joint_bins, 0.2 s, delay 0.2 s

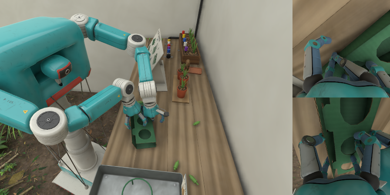R joints 70 8 -69 74 58 -81 92, 463 62 49, 19 10 -98, 95 -26 16, 82, tips 0 -49 123, 48 0 123, 0 47 123, -48 0 123. L joints 74 26 -81 71 -106 75 2, 532 105 24, 12 5 -99, 50 -87 1, 0, tips 0 -20 113, 40 0 123, 0 -26 132, -19 0 130. Torso joints 506. Camera 728 -400 656, -32 69 -65, 91 41 -1

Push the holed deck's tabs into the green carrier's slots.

124 134 126 142 120 131 136 131 128 128 128 128 128 128 128 128 128 128 128 128 128 128 128 128 128 128 128 0 128 128 128 128 128 128 128 128 128 129 128 128 128
